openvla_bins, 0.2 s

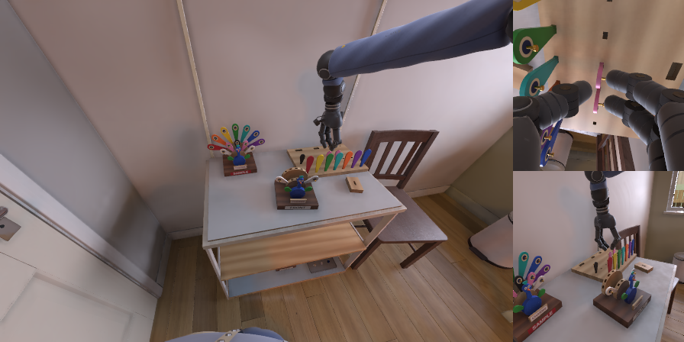R 356 -125 830, 20 76 61, -21 -58 79, 13, tips 0 -19 176, 15 17 178, -15 18 178. Base. Camera 1336, 0 -75 -66

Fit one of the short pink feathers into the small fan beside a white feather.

129 130 131 129 132 129 23 128 128 128 128 128 128 128 128 128 128 128 128
